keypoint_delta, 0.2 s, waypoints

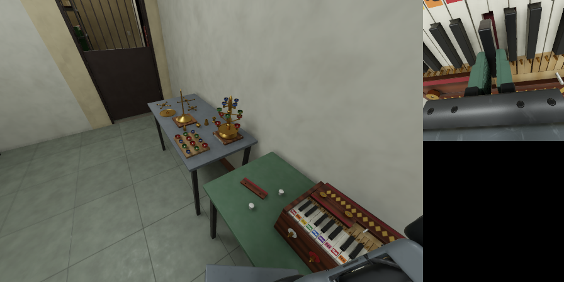R 555 583 107, 1 100 0, -51 1 86, 11. Base. Camera 792, 0 62 79, 100 0 0

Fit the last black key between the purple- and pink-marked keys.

R500503500494500509506500490 B500500500
